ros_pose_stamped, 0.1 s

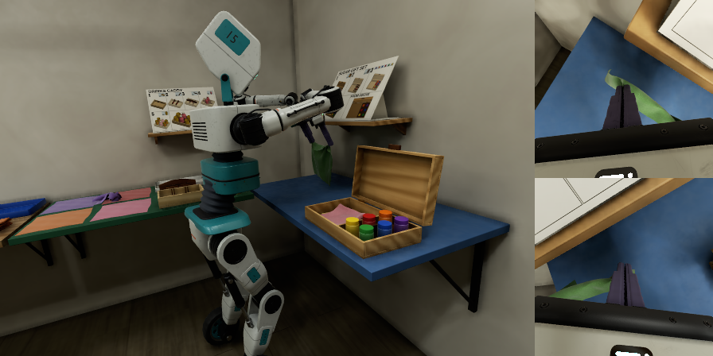R 582 -52 1058, 44 -8 -89, -65 -71 -26, 1. L 610 125 1059, 45 -7 -89, 42 -87 28, 2. Base. Camera -408 -1080 1234, 49 84 -23, 85 -52 -8
right_pose: {position: {x: 0.5819, y: -0.0516, z: 1.0577}, orientation: {x: -0.897, y: 0.376, z: -0.226, w: 0.052}}
right_gripper: {position: 0.0015}
left_pose: {position: {x: 0.6100, y: 0.1253, z: 1.0585}, orientation: {x: 0.942, y: 0.242, z: 0.213, w: 0.092}}
left_gripper: {position: 0.0021}
base: {forward: 0.0000, left: 0.0000, turn_left: 0.000}

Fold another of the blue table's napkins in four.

right_pose: {position: {x: 0.5818, y: -0.0516, z: 1.0577}, orientation: {x: -0.897, y: 0.376, z: -0.226, w: 0.052}}
right_gripper: {position: 0.0000}
left_pose: {position: {x: 0.6100, y: 0.1251, z: 1.0588}, orientation: {x: 0.942, y: 0.242, z: 0.213, w: 0.092}}
left_gripper: {position: 0.0000}
